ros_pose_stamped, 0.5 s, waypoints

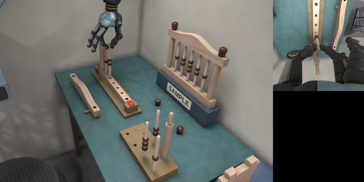R 679 23 265, -10 1 -100, -99 13 10, 4, tips 0 -16 174, 30 94 176, 0 11 177, -30 95 176. Base. Camera 145 -923 758, 49 64 -59, 81 -59 4
pose: {position: {x: 0.6795, y: 0.0233, z: 0.2645}, orientation: {x: 0.660, y: -0.750, z: -0.036, w: 0.032}}
gripper: {position: 0.0041}
thumb: {thumb_x: 0.0000, thumb_y: -0.0162, thumb_z: 0.1743}
index: {index_x: 0.0303, index_y: 0.0939, index_z: 0.1759}
middle: {middle_x: 0.0000, middle_y: 0.0113, middle_z: 0.1772}
ring: {ring_x: -0.0303, ring_y: 0.0949, ring_z: 0.1761}
base: {forward: 0.0000, left: 0.0000, turn_left: 0.000}

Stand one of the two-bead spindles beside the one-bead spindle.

pose: {position: {x: 0.6797, y: 0.0227, z: 0.2406}, orientation: {x: 0.660, y: -0.750, z: -0.035, w: 0.031}}
gripper: {position: 0.0000}
thumb: {thumb_x: 0.0000, thumb_y: 0.0161, thumb_z: 0.1561}
index: {index_x: 0.0303, index_y: 0.0940, index_z: 0.1758}
middle: {middle_x: 0.0000, middle_y: -0.0371, middle_z: 0.1425}
ring: {ring_x: -0.0303, ring_y: 0.0948, ring_z: 0.1762}
base: {forward: -0.0001, left: 0.0000, turn_left: 0.000}
